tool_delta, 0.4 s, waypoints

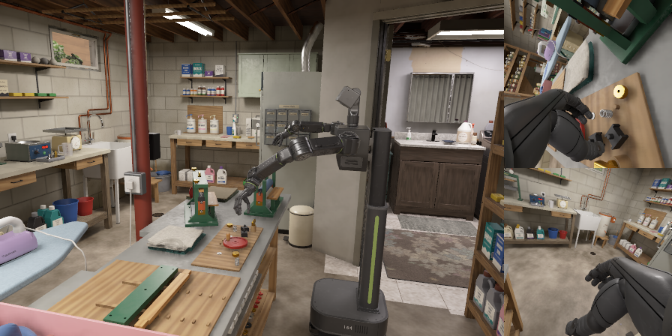R 189 355 2599, -42 88 -21, -55 -7 83, 64, tips 13 1 104, 18 77 106, 3 78 106, -10 78 102, -23 77 91. L -32 571 1666, 19 91 -36, 91 -2 42, 37, tips 13 -15 104, 18 -64 105, 4 -64 105, -11 -65 102, -23 -66 92. Base. Camera 667, 0 20 98, 100 -2 0

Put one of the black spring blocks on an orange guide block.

R500500500500500500499t500500500i500500500m500500500r500500500l499503499 L484496527500497496501t500500500i500500500m500500500r500500500l500500500 B500500500
